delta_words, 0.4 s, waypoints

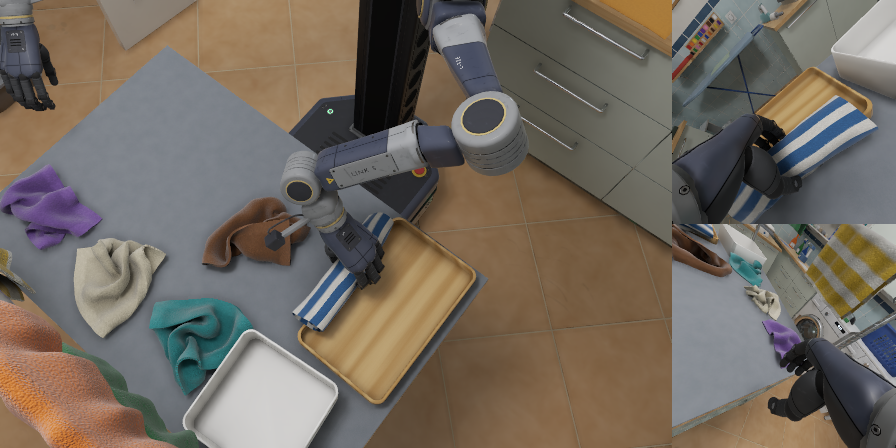R -577 987 685, 1 99 -14, 6 -14 -99, 50, tips 15 15 125, 21 79 125, 4 79 126, -12 80 122, -27 82 109. L 25 1042 326, 2 100 -2, -74 3 67, 52, tips 16 -11 124, 21 -78 125, 4 -77 126, -13 -74 122, -28 -73 110. Base. Camera 1099, 0 93 37, 100 0 0

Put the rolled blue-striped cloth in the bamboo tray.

R right 0 close 1t500500500i500500501m500500500r500500500l500499500 L right 4 down 1 near 3 close 14t500480497i500511498m500505499r500503500l500499500 B500500500
